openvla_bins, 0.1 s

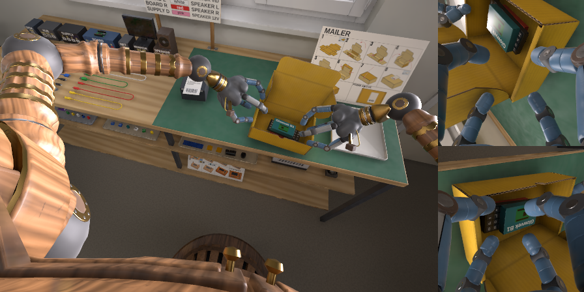R 343 -55 818, -68 21 70, -30 -95 0, 59, tips 0 -41 180, 37 0 179, 0 37 179, -42 3 181. L 145 -152 846, 75 35 56, -47 88 8, 79, tips 0 48 179, 50 0 179, -1 -50 179, -49 0 179. Base. Camera 1539, 0 -52 -85

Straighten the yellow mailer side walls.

128 128 128 128 128 128 96 128 128 128 128 128 128 128 128 128 129 128 128 122 126 128 127 131 131 108 128 128 128 128 128 128 128 128 128 128 128 128 128 128 128
